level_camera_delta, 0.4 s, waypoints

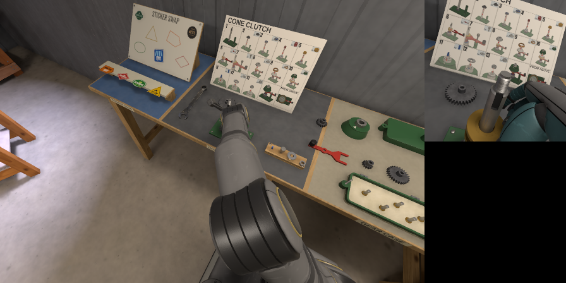R 66 533 471, -33 88 35, 71 -1 70, 37, tips 13 5 105, 13 74 106, 6 36 62. Base. Camera 1459, 0 83 55, 100 0 0

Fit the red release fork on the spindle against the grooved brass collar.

R553490486490532493499t500500500i500500500m500501500 B500500500
